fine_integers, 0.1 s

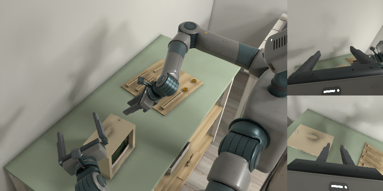R 580 126 230, 62 12 -77, 27 -96 7, 44. L 570 437 408, 77 -63 -11, -54 -74 41, 128. Base. Camera 32 896 1223, 38 -61 -70, -83 -55 4
58025,12622,22971,-29054,-4389,-10466,4417,56953,43659,40760,19185,-2508,14692,12800,0,0,0

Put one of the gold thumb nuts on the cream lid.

57222,5950,21547,-29233,-6122,-9290,4416,56964,43670,40794,19194,-2503,14691,12800,-24,-5,1
